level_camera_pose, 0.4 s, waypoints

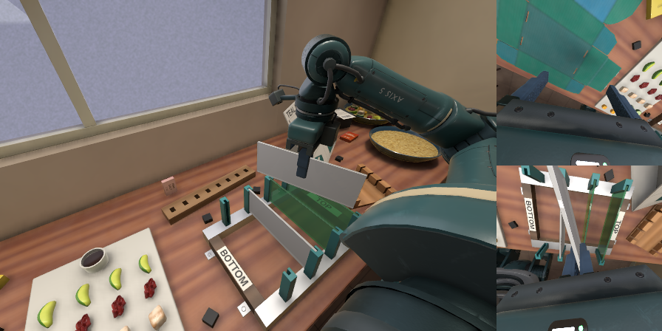R 115 263 342, 1 100 0, 55 0 84, 4. L -521 277 -88, 0 100 0, 58 0 81, 110. Base. Camera 493, 0 59 81, 100 0 0
R529566336501600500555500584004 L370569228500600500558500581110 B500500500

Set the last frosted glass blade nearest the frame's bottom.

R503568319500600500580500560000
